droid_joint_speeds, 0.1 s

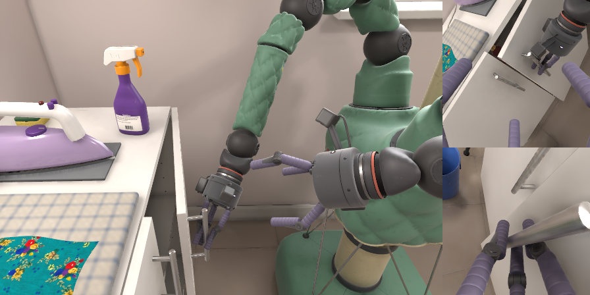R joints -22 37 64 59 133 20 -53, 542 220 662, 41 68 -61, 70 20 69, 19. L joints 43 -16 33 127 87 44 16, 418 287 882, 76 -43 -48, -55 -82 -15, 102. Torso joints 69. Camera 503 668 1223, -1 -83 -56, -100 2 -1

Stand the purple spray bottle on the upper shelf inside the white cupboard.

[0.09, -0.37, 0.10, 0.66, -0.10, 0.31, -0.32, 1.00, -0.64, 0.35, -0.24, -0.33, -0.35, -0.16, 0.51, 0.00, -0.003]
